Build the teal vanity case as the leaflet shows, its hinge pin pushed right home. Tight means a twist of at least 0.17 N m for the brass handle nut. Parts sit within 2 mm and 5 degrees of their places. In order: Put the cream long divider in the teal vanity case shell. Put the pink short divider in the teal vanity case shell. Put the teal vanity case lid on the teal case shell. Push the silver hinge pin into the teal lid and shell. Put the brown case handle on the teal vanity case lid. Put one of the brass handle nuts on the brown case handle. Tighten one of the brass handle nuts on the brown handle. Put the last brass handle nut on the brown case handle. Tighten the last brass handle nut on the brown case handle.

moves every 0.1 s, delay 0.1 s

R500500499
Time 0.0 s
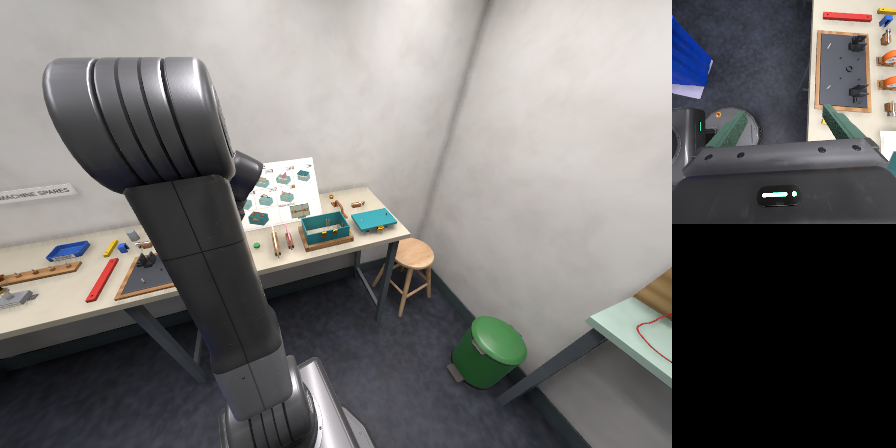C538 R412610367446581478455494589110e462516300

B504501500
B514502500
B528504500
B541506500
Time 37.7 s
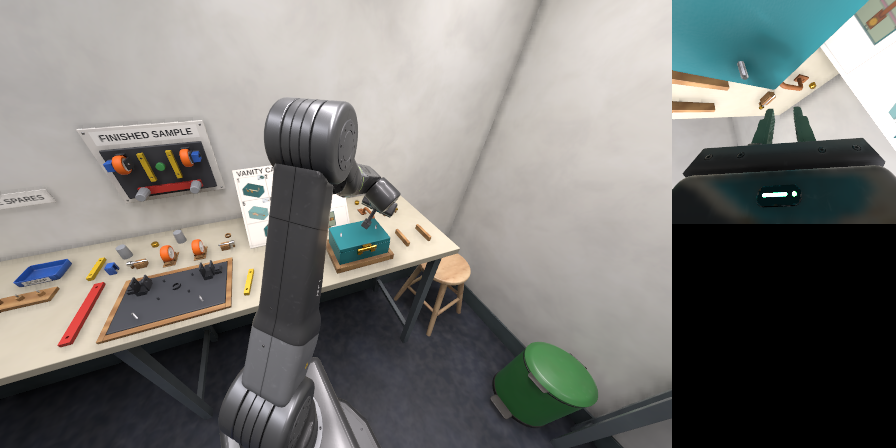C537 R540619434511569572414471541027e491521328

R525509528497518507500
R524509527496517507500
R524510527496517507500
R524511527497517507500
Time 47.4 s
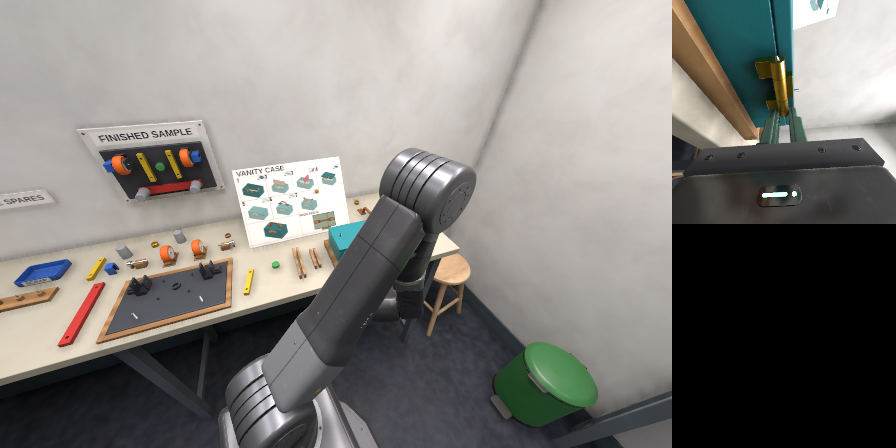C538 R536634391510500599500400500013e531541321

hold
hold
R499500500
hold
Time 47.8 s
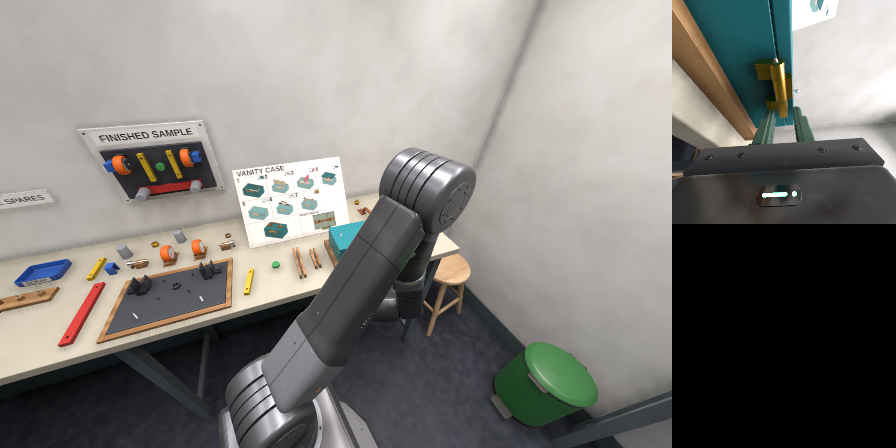C538 R535634391510500599500400500026e531541321

hold
hold
R498499492
R498498485500499499500
R499491481499496495500
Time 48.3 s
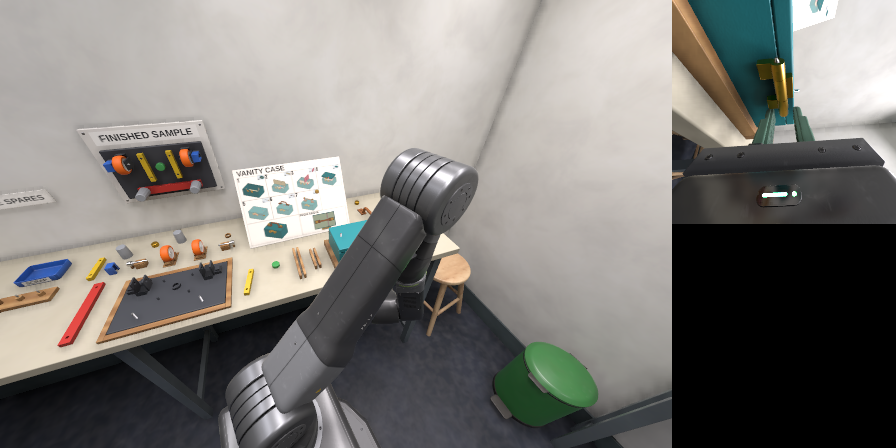C537 R536630392511500599500400500026e531537323

R501483483498492491503
R507475493496488487500
R512471506495485483500
R513474522495483481500
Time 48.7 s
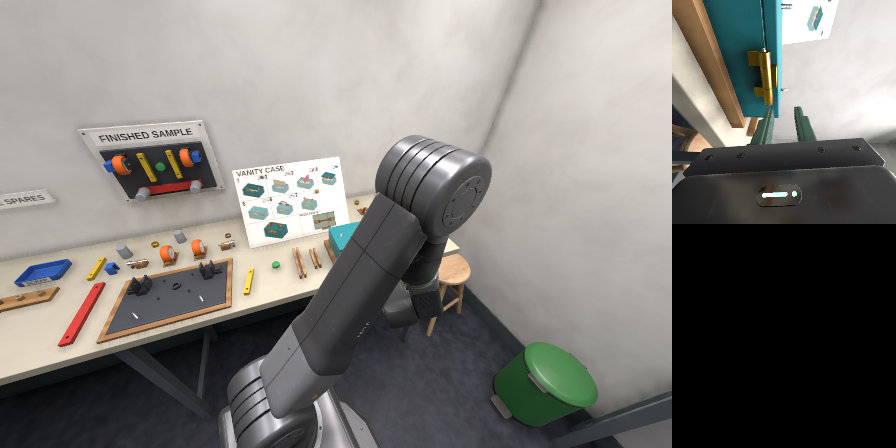C538 R537626385496503600485401503029e527534311

R512481534494482480500
R509489543494482480500
R506494547494481479503
R503500548494481479500
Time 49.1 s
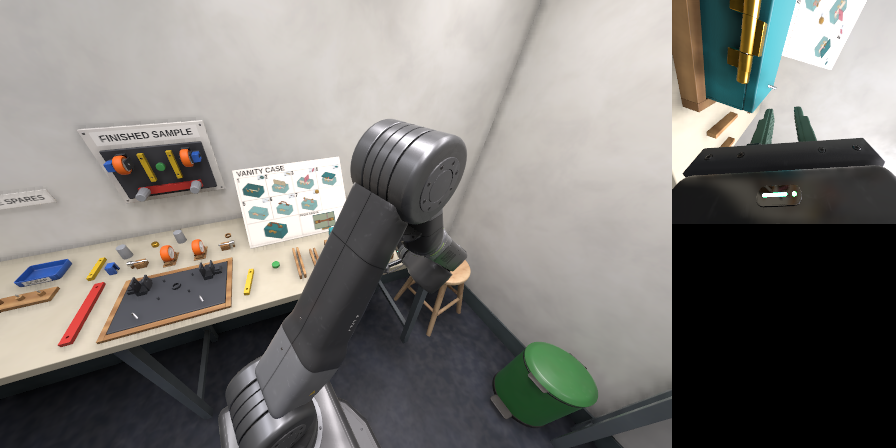C538 R542619400472516595456410502032e519529312

R501504546495481479500
R499507545495481479500
R499509545494482479500
R498511545494482479500
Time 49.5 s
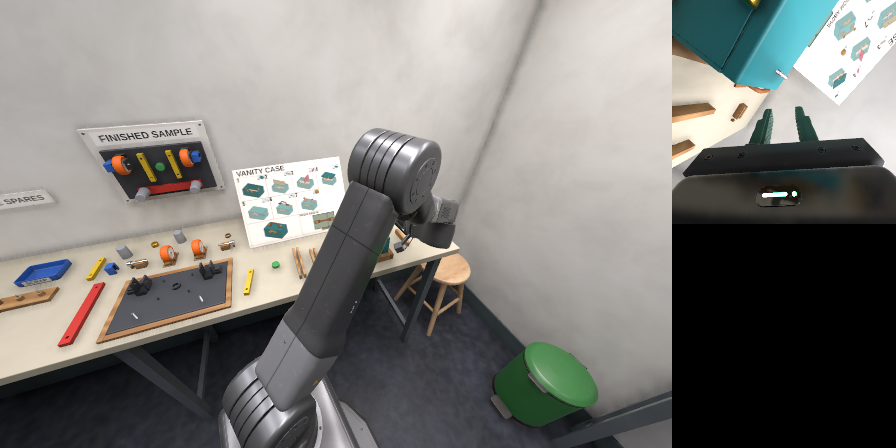C538 R543621420454535582431429492032e519535324

R497513544495482479500
R496516544495482479500
R495519543495482479500
R494521538495483481500
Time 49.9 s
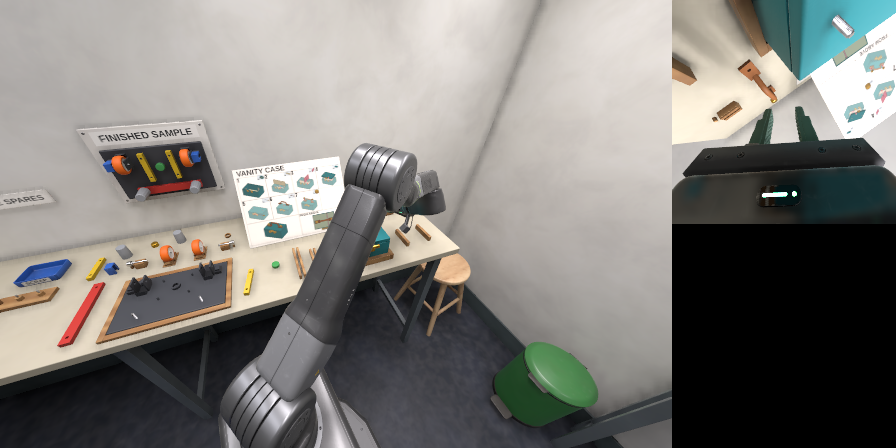C537 R543624442449557565416452476032e518541342

R494520530496485484500
R494516519497491489500
R495511510499496495500
R497506504
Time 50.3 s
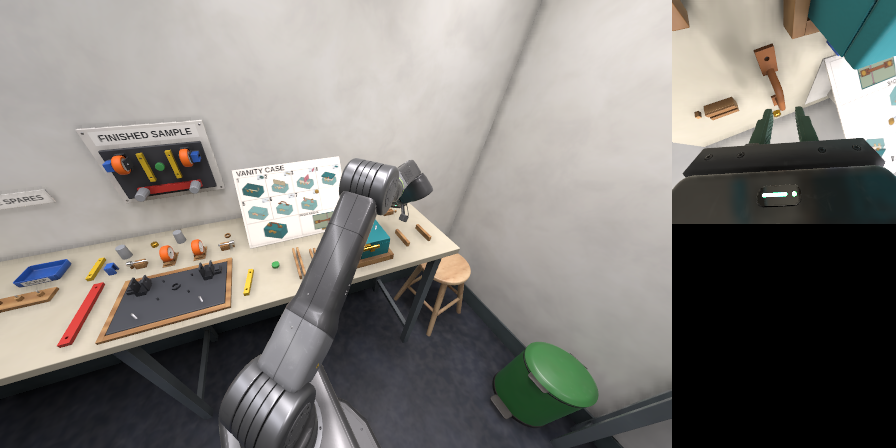C537 R541632453451570551413467463032e516553355

R499502501
R499500500
hold
hold
hold
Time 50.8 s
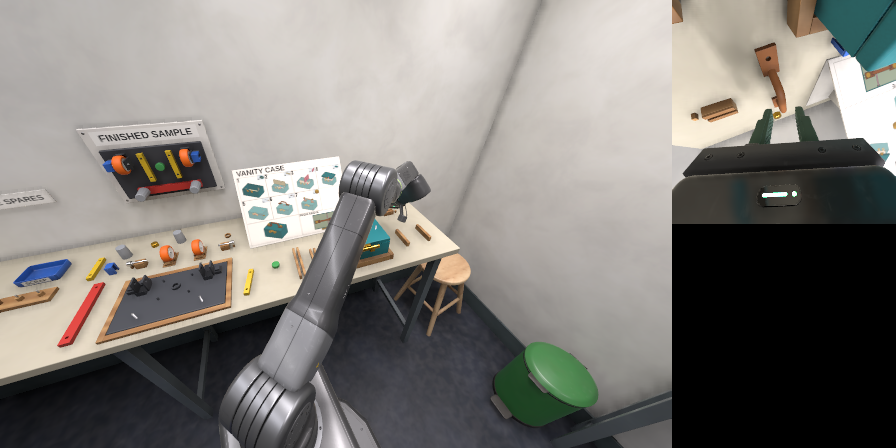C537 R541634454451570551413467462032e515554356

hold
hold
R500499498
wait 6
R496504503500500499500
R493510507
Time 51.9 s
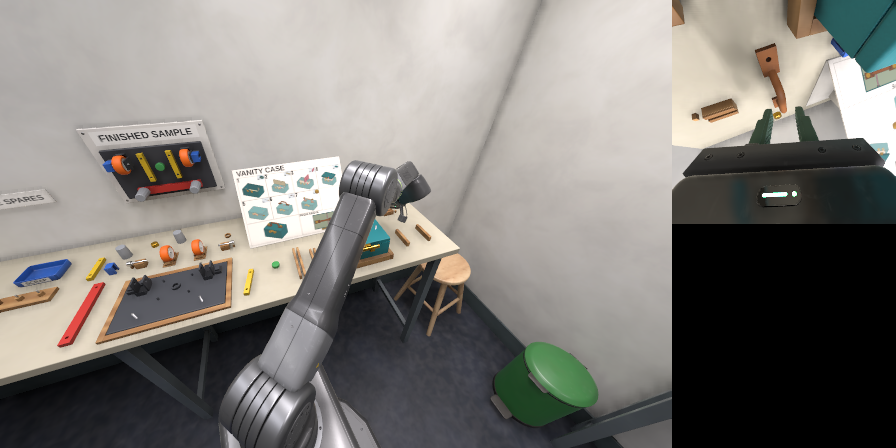C537 R541634454451570551413467462032e516554356

R490513510
R491513509
R491510508
R493508506
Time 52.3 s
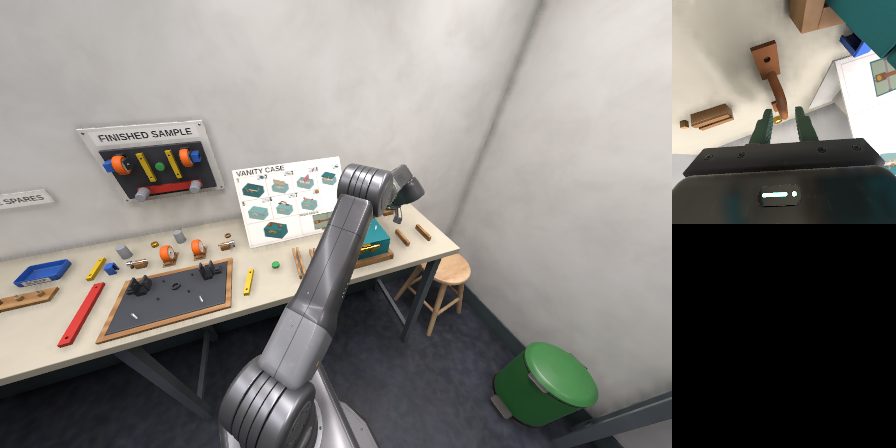C537 R538639458451571551413468462032e514557359

R496504502
hold
hold
R500498499500500500468
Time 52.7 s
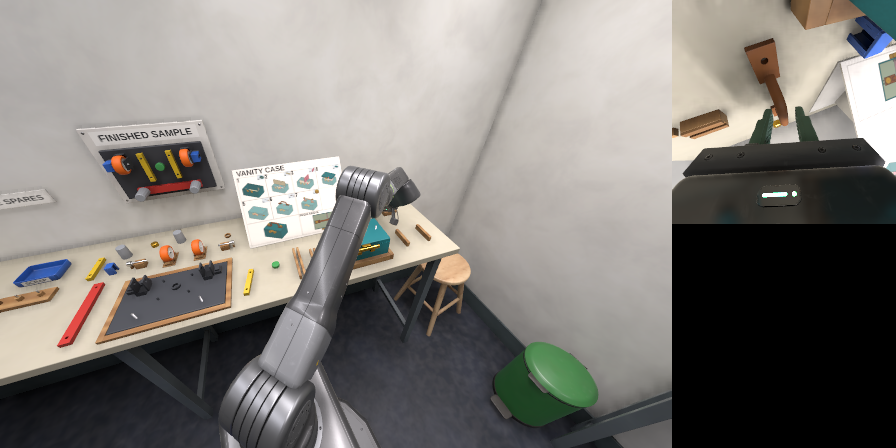C537 R536642460451571551413468462032e514559361

hold
hold
hold
hold
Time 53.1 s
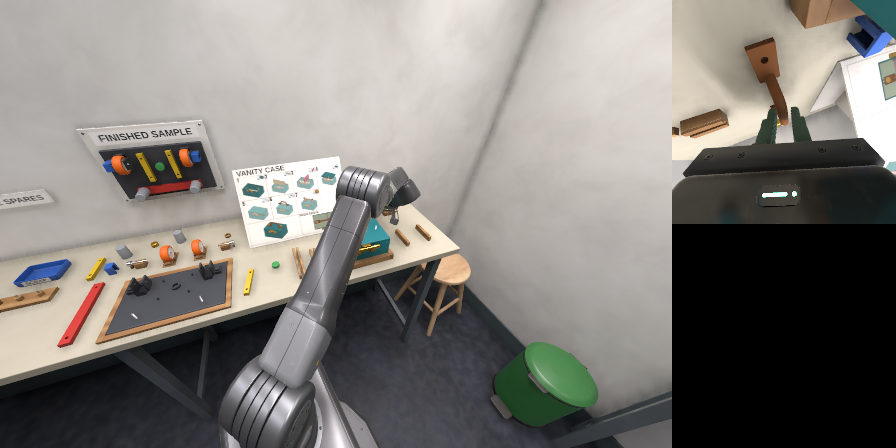C537 R536641460451571551413468462012e514559361

hold
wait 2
R500491499500502500500
R500482499500504500500
R500474498500510499500
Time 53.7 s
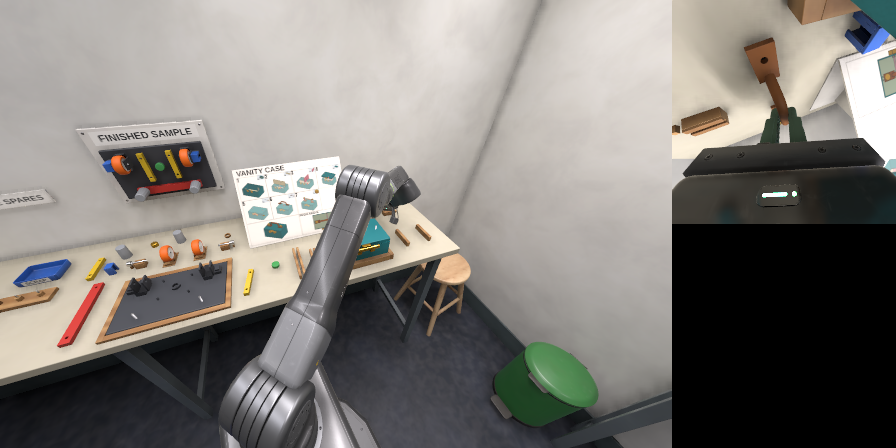C537 R536639460452571552413468464012e513558361

R501471498500515500500
R500468497500518500500
R500469495500518500500
R499468493500518500500
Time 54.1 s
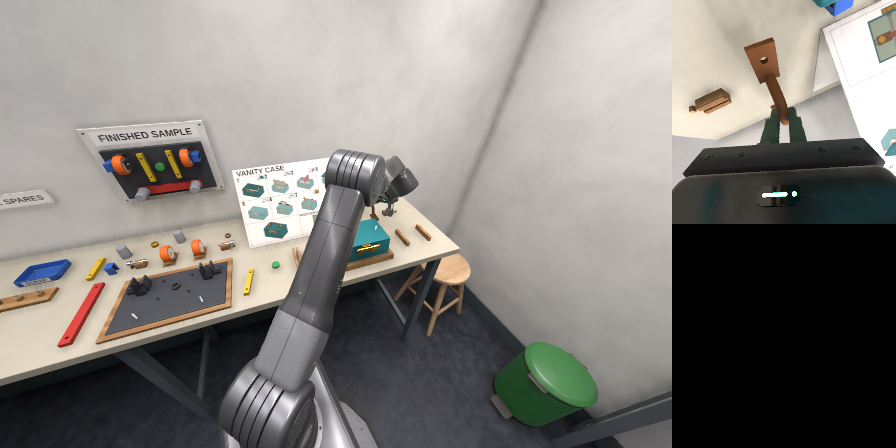C537 R536627460465571561407468484012e508547355

R499469490500518500500
R497471487500518500500
R496473485500519499500
R495475482500519499500
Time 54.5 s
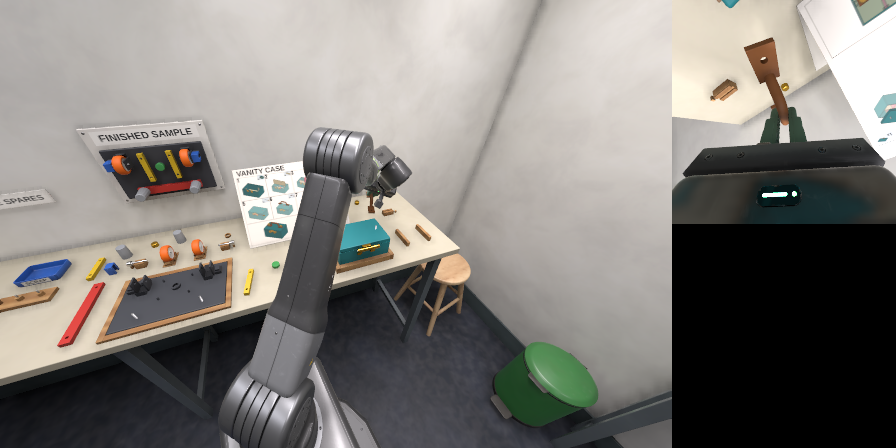C537 R536615455483571568406468510012e500535345

R494476479500518500500
R493480476500518500500
R493483475500518500500
R492486473500519500500
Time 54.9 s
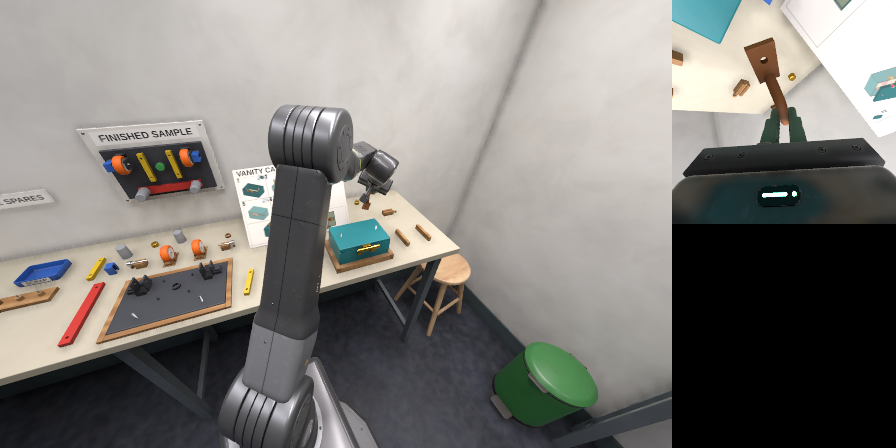C537 R533606447502571570412468535012e490524334

R492489471500519500500
R491492470500518500500
R491495470500518500500
R491497470500519500500
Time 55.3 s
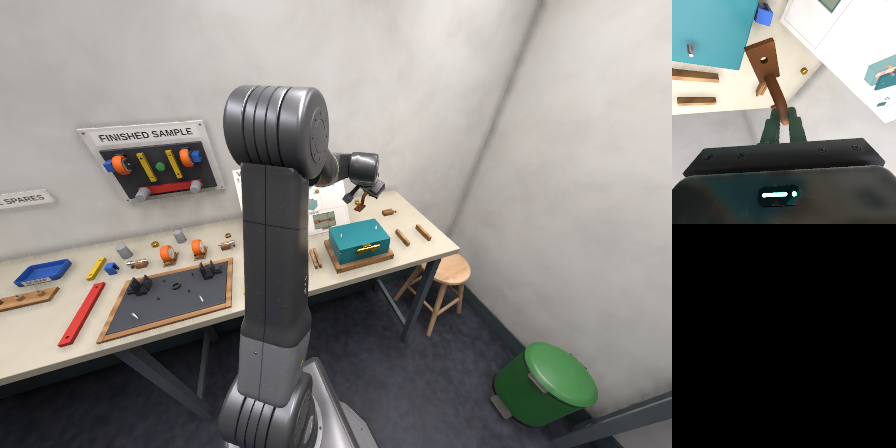C537 R530602435521571567425468558012e482517323

R490499470500519500500
R490502469501519500500
R490504469501519500500
R490506469500518500500
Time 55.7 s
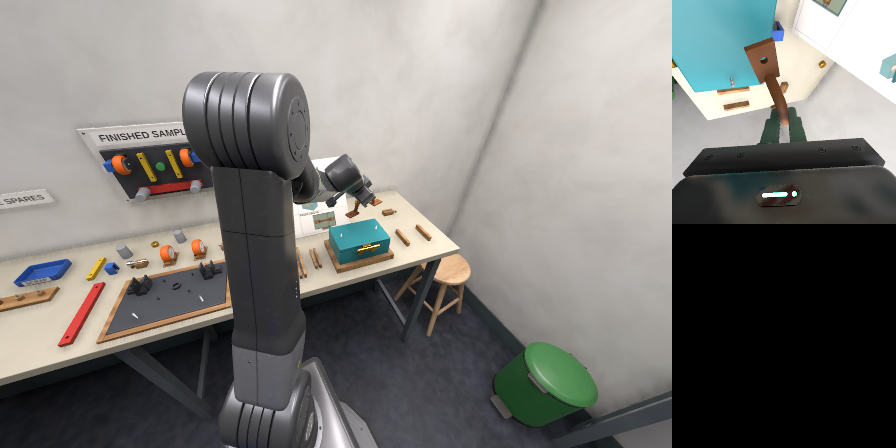C537 R526602422539571559443468576012e477514315

R491508471500518500500
R492511474500517500500
R494512478500515500500
R496512485500510500500
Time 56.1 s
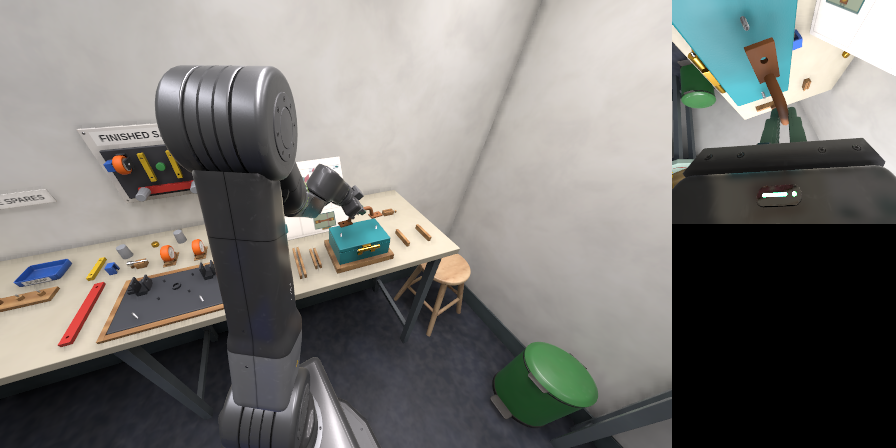C537 R522606410553571547464468588012e474512311

R497510492
R498507496500501500500
R499504498
hold
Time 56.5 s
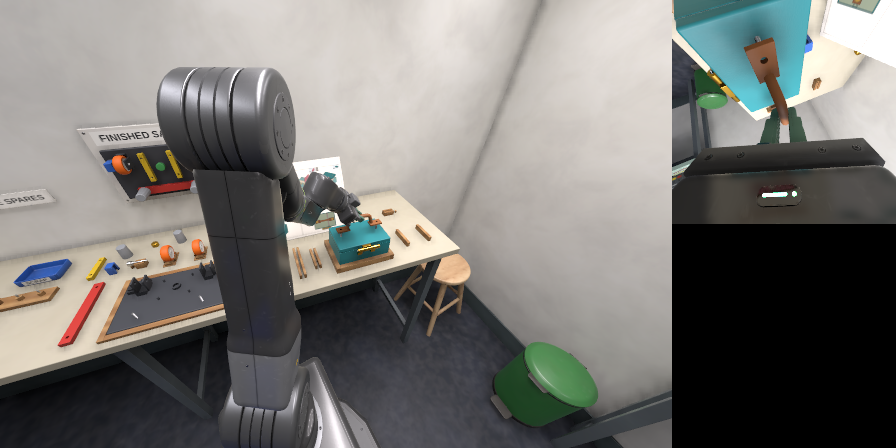C537 R521610407555571543470468590012e474512312

hold
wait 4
R500502500501501500500
R500504500
R500507500501501501500
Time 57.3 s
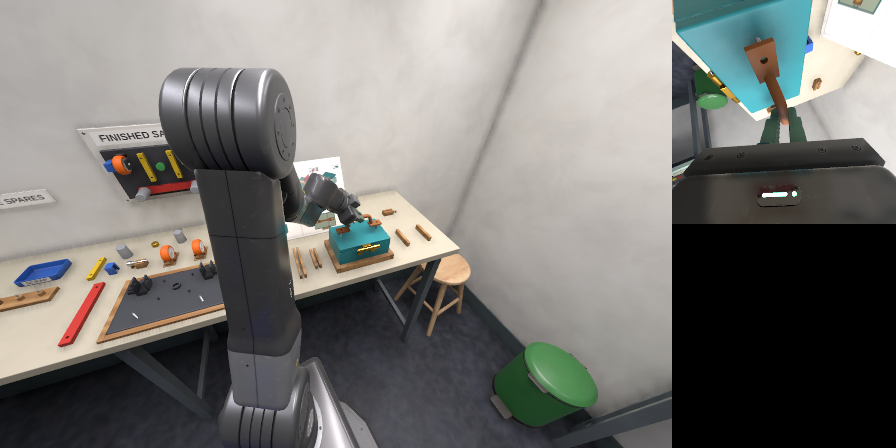C537 R521611407556571544470468590012e474513313

R500508500
R500509500
R500508499501500500500
R499507499
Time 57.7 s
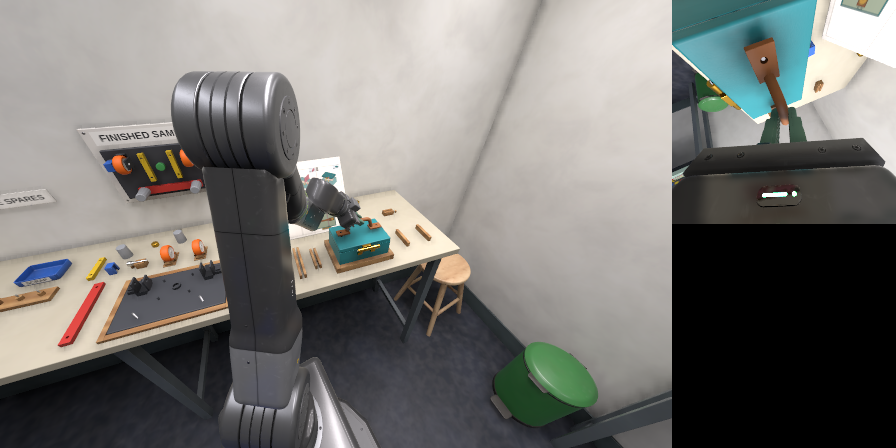C537 R521615408555571544471467590012e474514315

R499506499
hold
hold
hold
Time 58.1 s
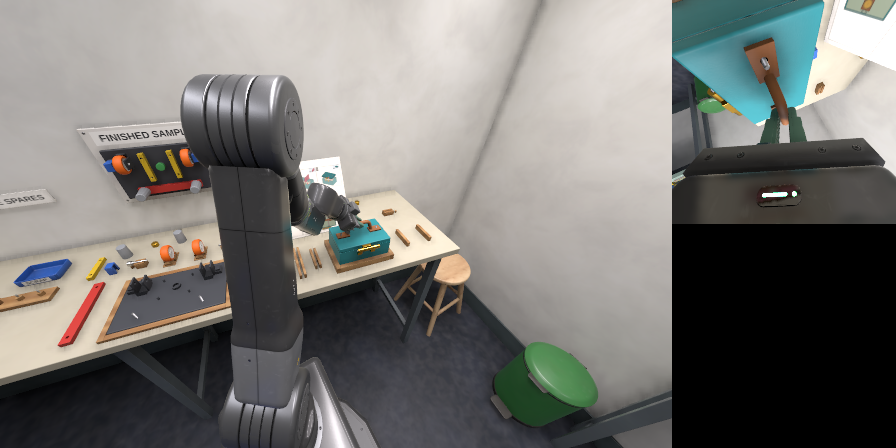C537 R521617408555571544471466590012e475514317

R500499499500500500520
hold
hold
hold
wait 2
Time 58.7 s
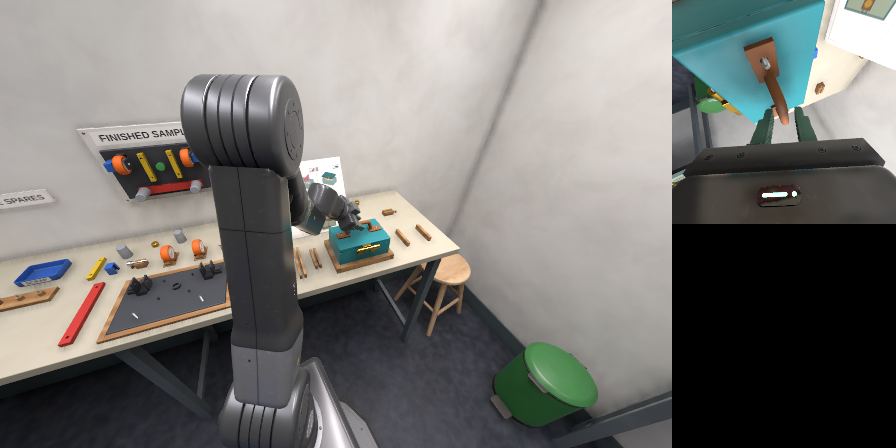C537 R521617408555571544471466590032e475514317

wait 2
R495494496
R490488492
R483480488500498499500
R478476487499496499500
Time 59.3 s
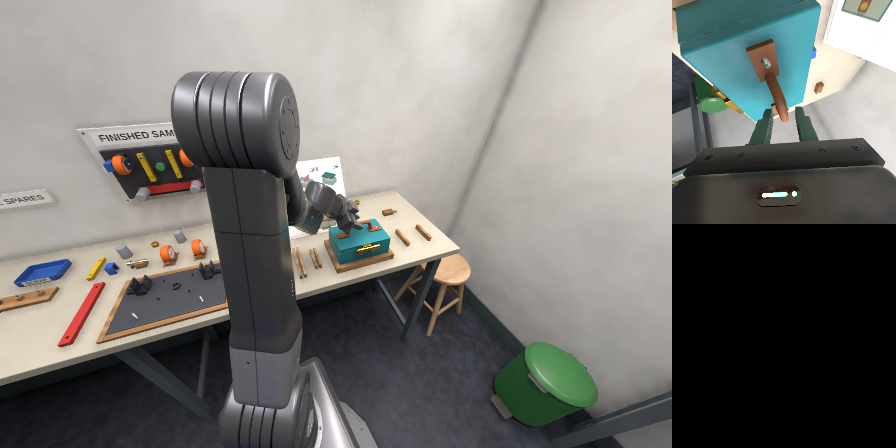C537 R519615406555571544471466590032e474513314

R466477486498494499500
R456481484497492499500
R449486484497491498500
R447491485498491498500
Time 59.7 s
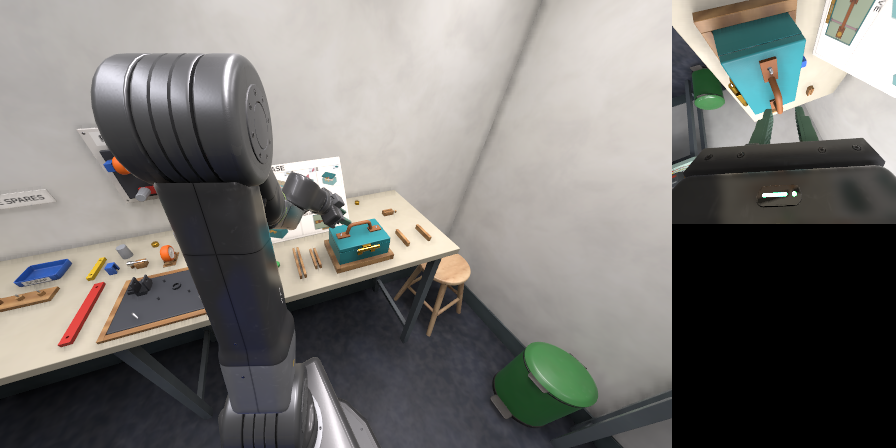C537 R505606401553571547463469588032e469510301

R446496487498491499500
R446498489497491499503
R445500491497491499500
R445501492497491499500
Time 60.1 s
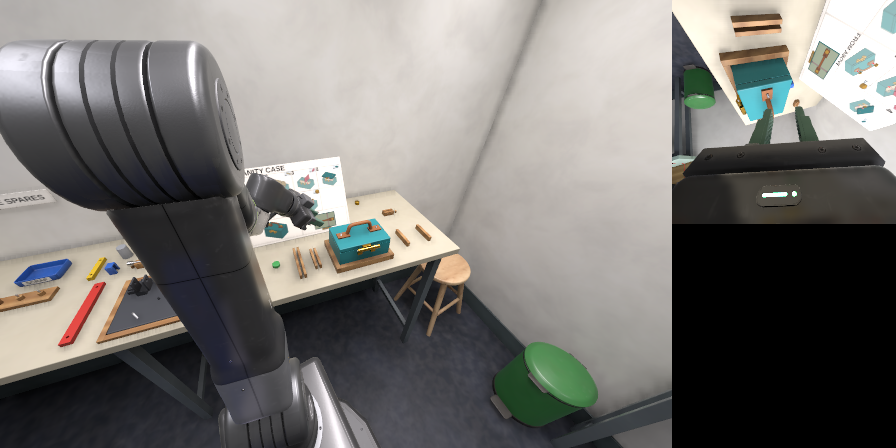C538 R482607392547571552450473582032e468512289

R445503493497491499500
R444504494497490499500
R444505495498491499500
R444505496498491499500
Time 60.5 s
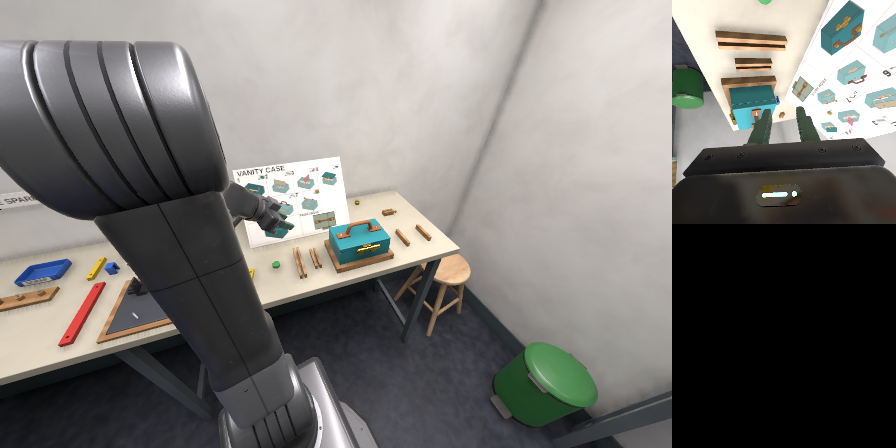C538 R458608389541572555438478575035e464512289

R444506497497491499500
R445506498497491498500
R445507499498491498500
R445508500498490499500
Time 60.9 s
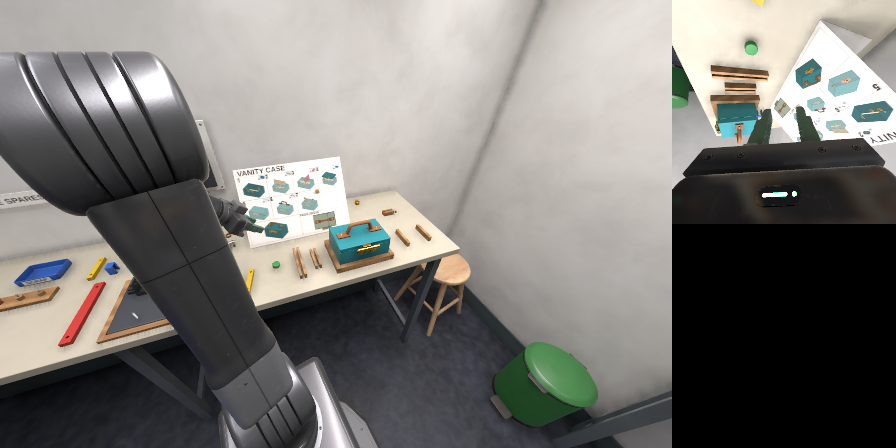C538 R435610387536573558428482568035e456514293

R445508500497491499500
R445508501497491499500
R445509502497491499500
R446509503498491499500
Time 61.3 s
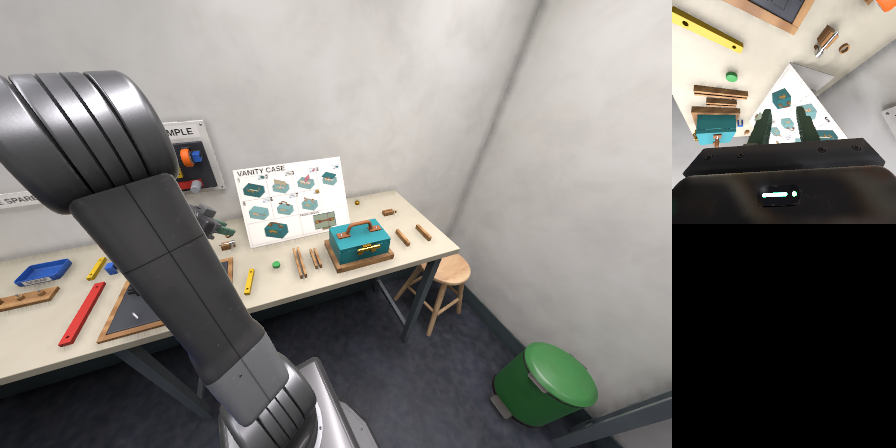C537 R411610391531575559421486559035e444513302

R446509503498490499500
R447509504498490499500
R447510505497491499500
R447511506497491499500
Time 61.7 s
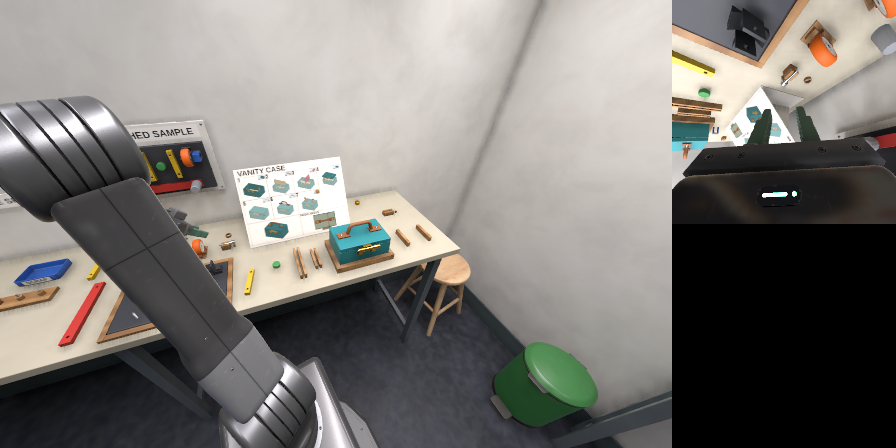C537 R391613393525576560414490549035e430519307

R447511507498491499500
R448511507498491499500
R448511508498491499500
R449512510498490499500
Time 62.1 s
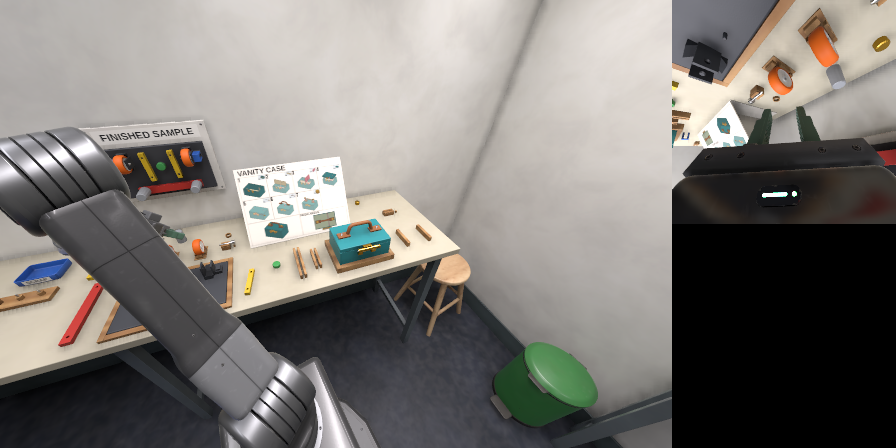C537 R365619396519578560407494537035e416528312

R449513511498490499500
R449514511497491499500
R450516513498491499500
R452517514498491499500
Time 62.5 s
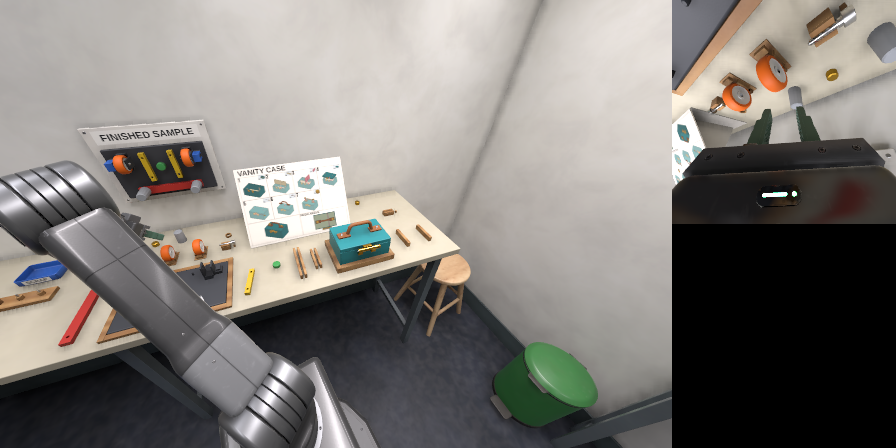C537 R342625401512580559403498524035e402541317

R458518514498491499500
R465518514498492500500
R478515511499495500500
R490511508
